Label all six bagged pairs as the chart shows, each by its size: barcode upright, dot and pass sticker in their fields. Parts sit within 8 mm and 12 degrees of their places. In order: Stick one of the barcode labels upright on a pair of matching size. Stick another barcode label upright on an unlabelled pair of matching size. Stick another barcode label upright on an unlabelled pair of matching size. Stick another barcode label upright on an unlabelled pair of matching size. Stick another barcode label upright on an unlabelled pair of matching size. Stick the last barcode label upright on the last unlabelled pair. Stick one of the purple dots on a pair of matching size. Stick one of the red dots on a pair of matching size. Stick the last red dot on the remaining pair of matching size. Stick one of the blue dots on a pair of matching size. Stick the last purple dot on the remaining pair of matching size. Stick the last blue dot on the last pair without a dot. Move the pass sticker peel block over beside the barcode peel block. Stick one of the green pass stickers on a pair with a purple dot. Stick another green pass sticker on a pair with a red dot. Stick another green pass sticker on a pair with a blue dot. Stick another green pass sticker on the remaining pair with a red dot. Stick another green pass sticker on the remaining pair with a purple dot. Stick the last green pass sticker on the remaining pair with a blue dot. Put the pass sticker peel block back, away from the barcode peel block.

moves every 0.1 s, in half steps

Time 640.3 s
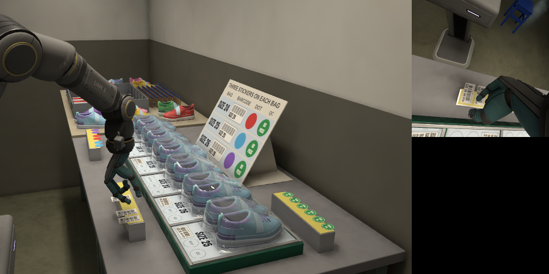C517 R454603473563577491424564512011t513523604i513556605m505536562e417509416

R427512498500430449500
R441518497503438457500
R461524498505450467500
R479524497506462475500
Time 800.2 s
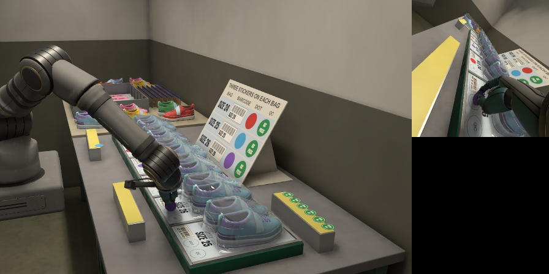C517 R477617486502599516512484598000t517551596i518567606m505537562e415528469

hold
R500504500
R500502500
hold
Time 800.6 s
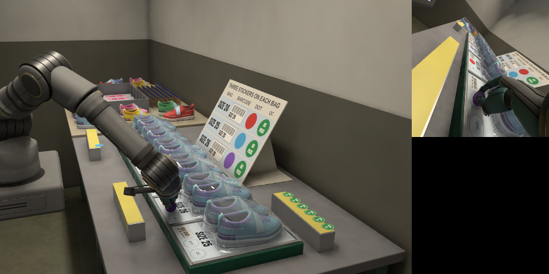C517 R477618486503598520512480597000t517551596i518567606m505537562e415530467

hold
R500506500510500498500t499499500
R498510498518500497500t499498501
R498510498516500499500t498497501
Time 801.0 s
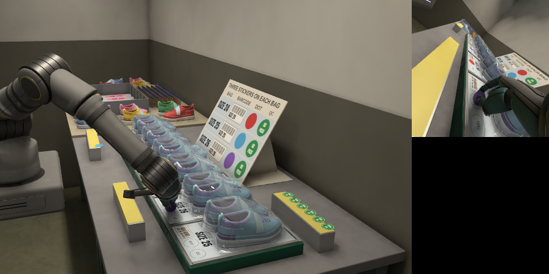C517 R477618486504597524512475596000t516552595i518569606m505537562e415532465

hold
R500504502504500499500
hold
hold
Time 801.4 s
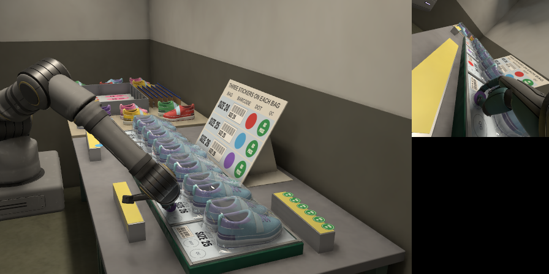C517 R477619486504596529511471595000t516551595i518569606m505537562e415534464

Rt500500501i500504500
Rt500501502i500507500
R502502500i500509500
Rt499500502
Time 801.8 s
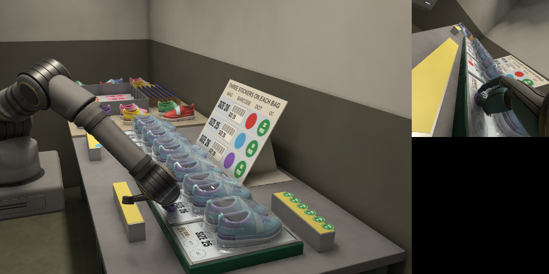C517 R477619486504596529511471595000t516552596i518576606m505537562e416534464

Rt500501500i500499500
Rt500500499i499496500
hold
hold
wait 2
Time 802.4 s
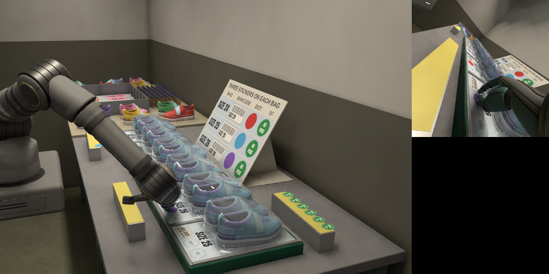C517 R477619486504596529512471595000t516552596i518575606m505537562e416534464

R502492498492500501500i500499499
R501484494484500503500
R503482483478500504500
R506488477478500504500t500501499
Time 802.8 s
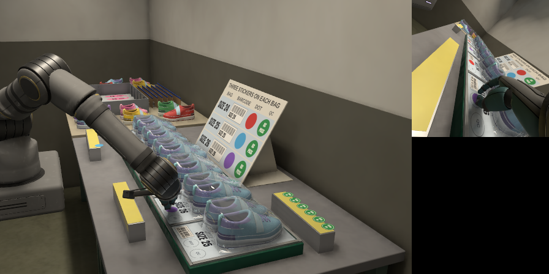C517 R477617484503598522512478597000t516551596i518574605m505537562e415531466

R506498477482500503500
R506506485
R503512493494500501500t500499500
R502514498
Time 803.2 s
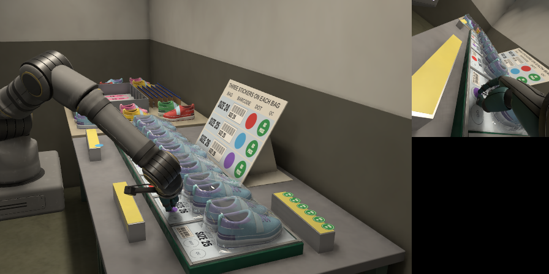C517 R478618481502599514512486598000t516552595i518574605m505537562e416530468

hold
R500502500
R500486502494500499500t500501500i500500501
R501472504488500500500t500501499
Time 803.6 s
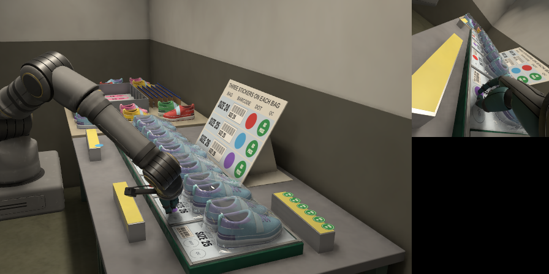C517 R478618481502599513512487598000t516551595i518574605m505537562e416530468

R501472504
hold
R500496500
R500498500
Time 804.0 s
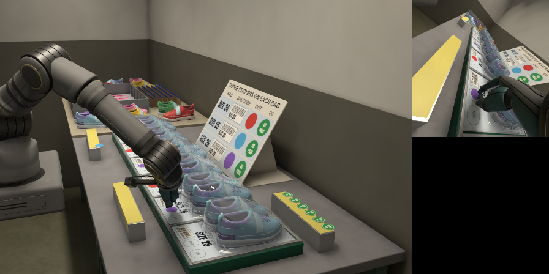C517 R478615481502600508512492599000t516552594i518574606m505537562e415526470

hold
R499496504498502500500t498482509i495498500
R493488517492506503500t497476510i495492499
R484476537487512504500i496489500
R470472564481520505500t499487503i499489500
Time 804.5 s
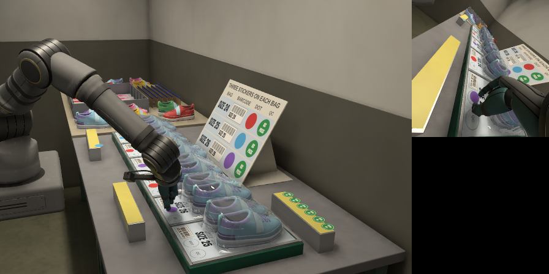C517 R477613483501600504516496599007t513532604i513567605m505537562e413523473

R459472586475524506500i500488500
R447476608471528509500t500497500i501487499
R439478623469530509500t500502499i500495499
R435480634469530511500t501515495i502488496m500500498
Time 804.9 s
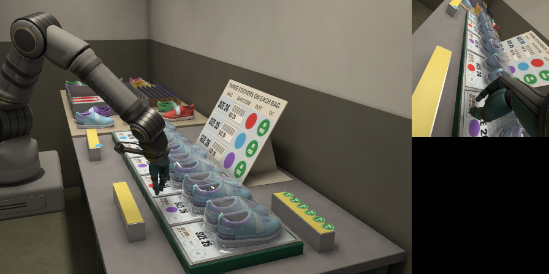C517 R468608500496599488531513594005t513527604i513554605m505537562e405509487

R433482637470530513500t500501500i500497500m500500501
R435486636470530515500t501505498i501493498m500499500
R435488636470532517500t502514494i503484493m500500498
R435490636470532517500t499495502i499502502m500500501
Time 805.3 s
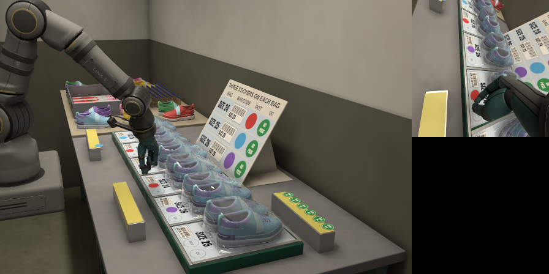C517 R456606524484594471546534582000t514536601i517544602m505536561e396502502

R435492634473534519500t499495502i496505502m500500499
R437494634473534521500t499496501i494504501m500500498
R437496634475534522500t500496501i498503500m500500501
R437498634475532522500i499502501
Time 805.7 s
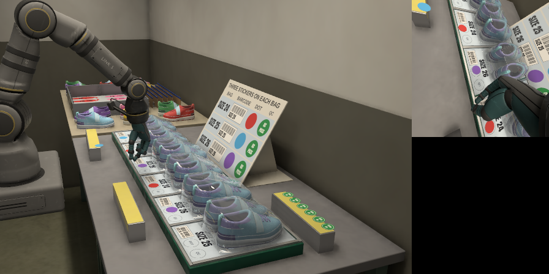C517 R444604548466585460555553565000t513531603i514549604m505537560e396502512

R434498632476534524500t500497501
R434500632478534526500
R434502630478534526500
R434504630480532528500
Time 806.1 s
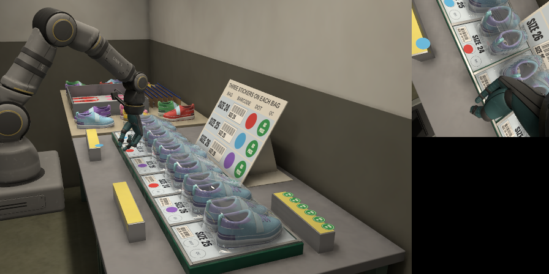C517 R431604571446572457557569544002t513529604i513551605m505536562e403509525

R434506628482532527500
R436510620484532529500
R441512611485532531500
R448514594486530529500
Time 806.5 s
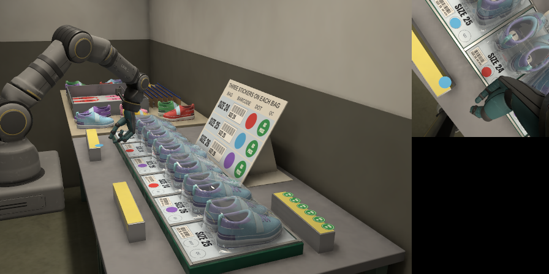C517 R419605593426556462550583525002t513529604i513551605m505536562e409521540

R456516578490526524500
R465518556493520519500
R476520536496516515500
R487514518500510510500
